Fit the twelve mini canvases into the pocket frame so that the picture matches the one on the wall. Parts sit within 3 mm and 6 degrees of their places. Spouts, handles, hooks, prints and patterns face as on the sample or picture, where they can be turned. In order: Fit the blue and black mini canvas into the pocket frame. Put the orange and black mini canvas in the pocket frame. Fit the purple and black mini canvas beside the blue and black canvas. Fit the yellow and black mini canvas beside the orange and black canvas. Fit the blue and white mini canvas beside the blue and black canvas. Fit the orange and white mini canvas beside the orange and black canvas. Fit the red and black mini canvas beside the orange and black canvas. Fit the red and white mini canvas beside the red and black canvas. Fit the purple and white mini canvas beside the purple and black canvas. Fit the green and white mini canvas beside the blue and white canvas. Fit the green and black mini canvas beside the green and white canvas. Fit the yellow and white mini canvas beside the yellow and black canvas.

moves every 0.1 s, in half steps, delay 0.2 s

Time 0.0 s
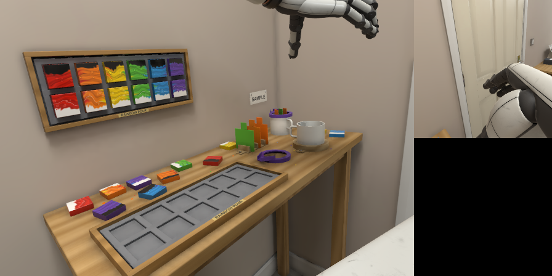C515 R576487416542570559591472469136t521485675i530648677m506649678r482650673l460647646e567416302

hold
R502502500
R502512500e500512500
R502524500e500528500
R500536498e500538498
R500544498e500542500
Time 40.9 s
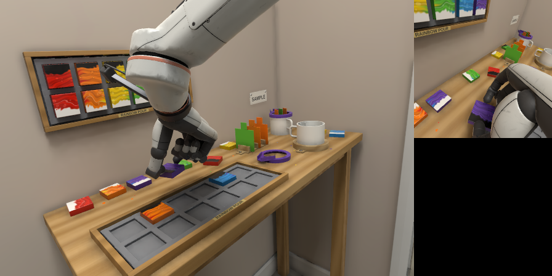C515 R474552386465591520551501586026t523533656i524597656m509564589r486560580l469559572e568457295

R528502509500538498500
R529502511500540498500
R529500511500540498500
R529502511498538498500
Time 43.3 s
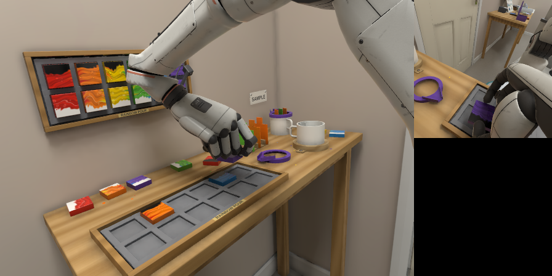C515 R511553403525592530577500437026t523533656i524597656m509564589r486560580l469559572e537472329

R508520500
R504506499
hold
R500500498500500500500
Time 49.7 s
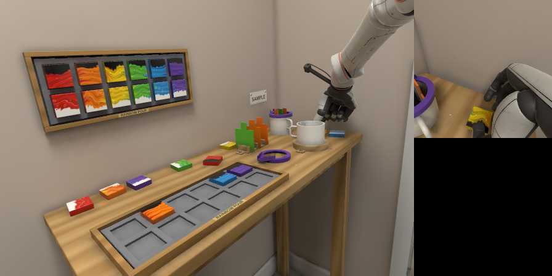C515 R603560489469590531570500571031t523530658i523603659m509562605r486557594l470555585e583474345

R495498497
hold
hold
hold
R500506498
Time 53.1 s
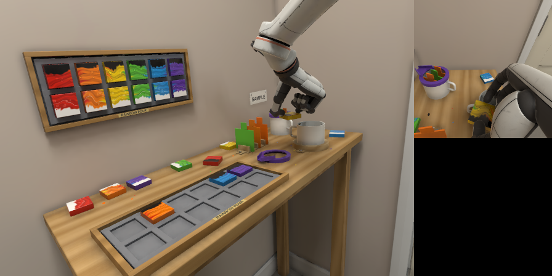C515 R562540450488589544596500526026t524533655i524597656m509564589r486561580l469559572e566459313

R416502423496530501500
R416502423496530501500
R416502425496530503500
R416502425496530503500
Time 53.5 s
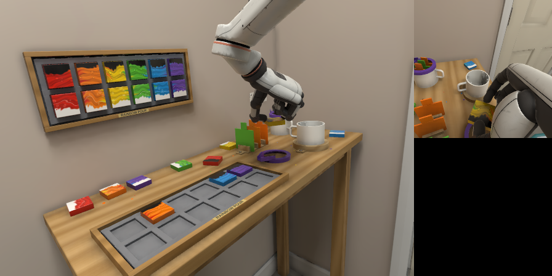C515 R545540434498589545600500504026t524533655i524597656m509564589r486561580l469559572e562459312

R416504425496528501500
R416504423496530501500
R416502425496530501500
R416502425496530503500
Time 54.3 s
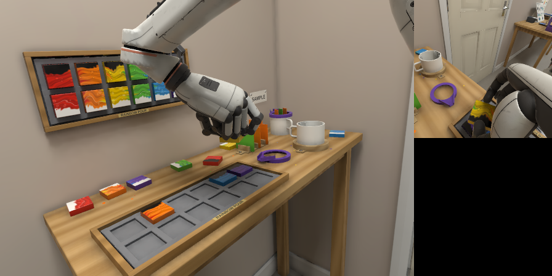C515 R510540401518590541592500460026t524533655i524597656m509564589r486561580l469559572e543465318

R423534429498528502500
R426546433496526503500
R428554435496526503500
R440558442498524502500
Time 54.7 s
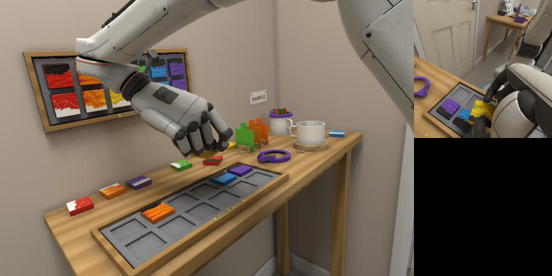C515 R494544386527589536580500441026t524533655i524597656m509564589r486561580l469559572e531472321

R452556454498518502500
R473540475498510502500
R490524490
hold
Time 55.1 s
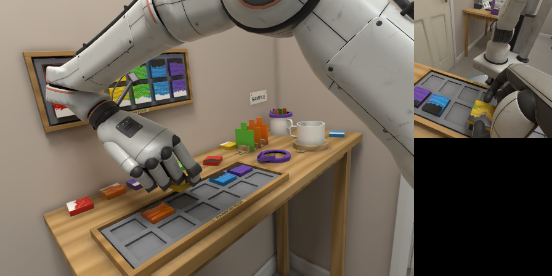C515 R480556373533589531569500427026t524533655i524597656m509564589r486561580l469559572e521479324

R502502498
hold
hold
hold
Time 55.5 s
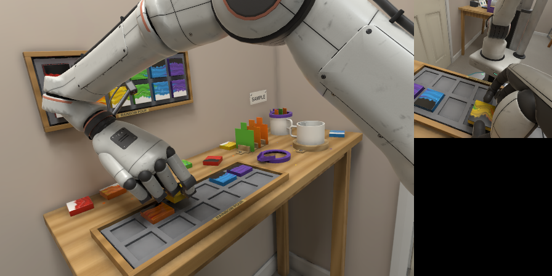C515 R479559372533590530568500426026t524533655i524597656m509564589r486561580l469559572e520481324

hold
R504498499
R506498501
hold
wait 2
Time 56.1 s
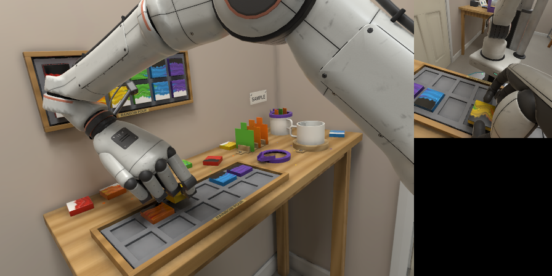C515 R479559372532590529568500426026t524533655i524597656m509564589r486561580l469559572e520480324

R511508502500498508500
R517518505499496516500
R515516505499498516500
R509510502498500513500
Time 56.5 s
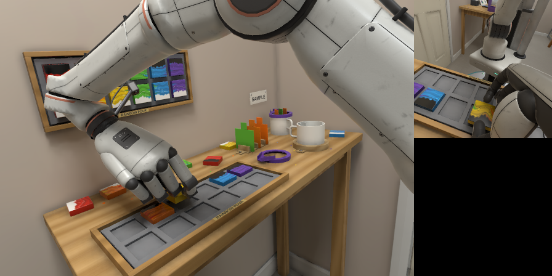C515 R480560372530591529568501427026t524533655i524597656m509564589r486561580l469559572e521479324

R506506501
R508502500500500498500
R504504499502500487500
R500508498504500481500
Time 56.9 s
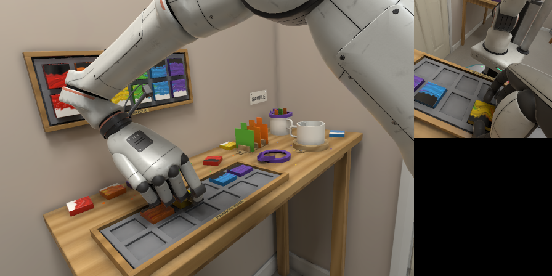C515 R481564373522593529568507427026t524533655i524597656m509564589r486561580l469559572e525476323

R500506498503500485500
hold
hold
Rt501505498i500497499
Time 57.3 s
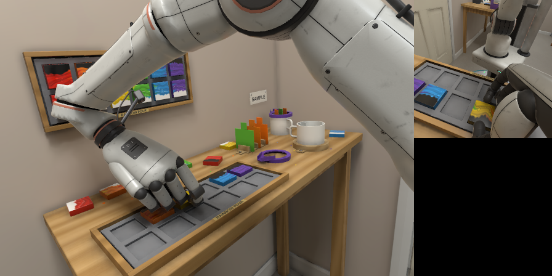C515 R482565373531590531569501428026t523532655i524597656m509564589r486561580l469559572e521479324

Rt500502500i500499500
Rt500499500i500501500
Ri500502500
Rt500498500
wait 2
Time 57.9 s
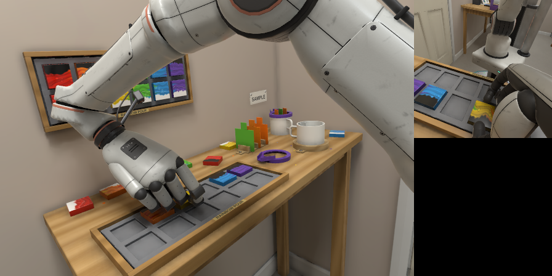C515 R482565373532590531569501427028t523532655i524598656m509564589r486561580l469559572e521480324

R500498500t500501500i500501500m500499506r500497504l501498505
R500494500t500502499m500499508r500496505l500498504
R502488498t500503499m500499508r500498508l501498508
R504478499m500500509r500499505l500499505
R509460504m500499508r500500504
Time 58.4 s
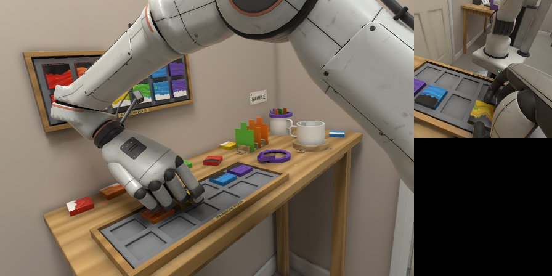C515 R482564373532590531569501427028t523532655i524599656m509563595r486558584l469557576e521480324

R521444512t500499501i499502501r500500503l500500502
R542436528500498500500t500497503i499504503m500500503r500500503l501500502
R562436545500496500500t499497503r500500503l501500502
R573442553500496500500r500500503l501500502
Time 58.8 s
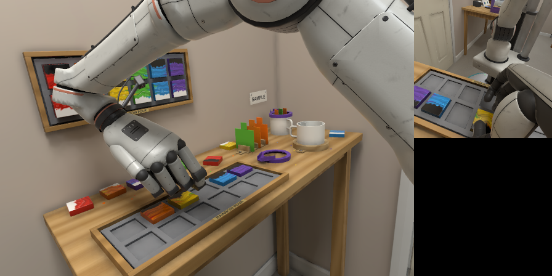C515 R484555375531590531569501428027t523532655i523600657m509562604r486558590l469556581e523477323

R580448556500496500500l500500502
R585464559500496498500l500499502
R588482562500494498500
R590494564500494498500
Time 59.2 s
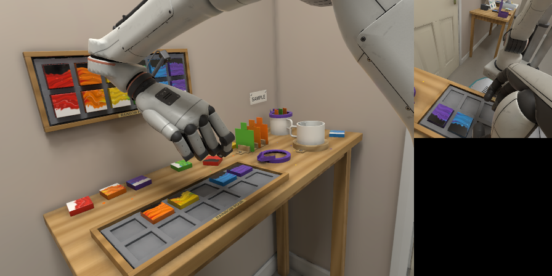C515 R500543387528591531572502430031t522530658i523603659m509562605r486558593l469556584e533471323

R590496564500494498500l501500500
R590498564
R590500562500496500500
R590500566500494500500
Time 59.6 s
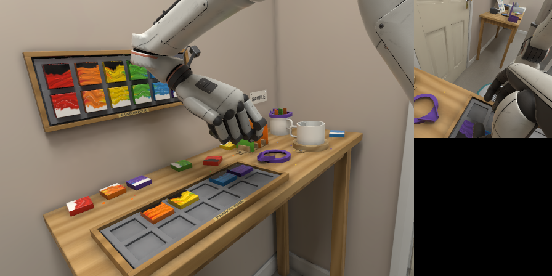C515 R518542401527591531575501434031t522530658i523603659m509562605r486558593l470555585e542468325

R590498564502494500500
R590498564502494500500
R590498562500494500500
R590498564500494498500
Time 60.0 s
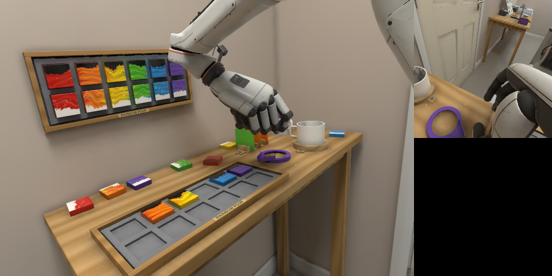C515 R537542415525591532577501437031t522530658i523603659m509562605r486558593l470555585e548467327

R588498564502494498500
R590498564502494500500
R590498562500494500500
R588498562500492500500
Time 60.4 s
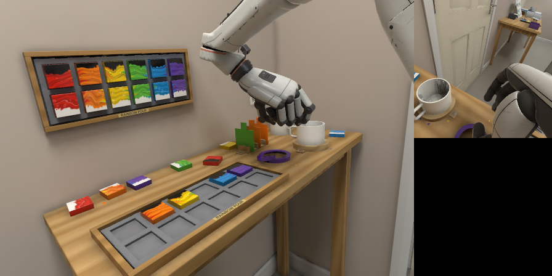C515 R556542430524592532580500440031t522530658i523603659m509562605r486558593l470555585e553468332

R588500564502492500500
R590500564502494500500
R590498564502494500500
R588498564502494500500
